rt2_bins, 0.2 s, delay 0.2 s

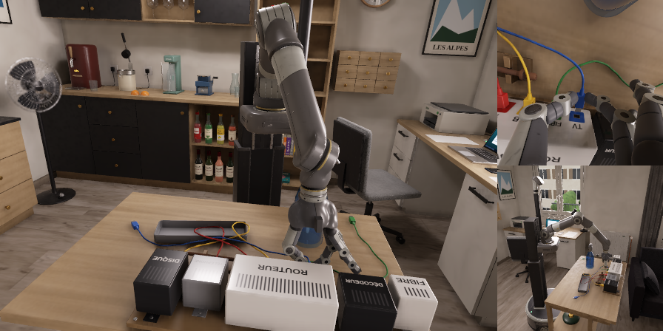R 695 -66 859, 6 5 -100, 16 98 6, 9, tips 0 -16 174, 30 96 176, 0 17 177, -30 105 172. Base. Camera 1278 -367 1354, -91 21 -36, 21 98 4

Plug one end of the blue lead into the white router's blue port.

0 128 128 128 128 128 128 254 128 128 128 128 128 128 128 128 128 128 128 128 128 128 128
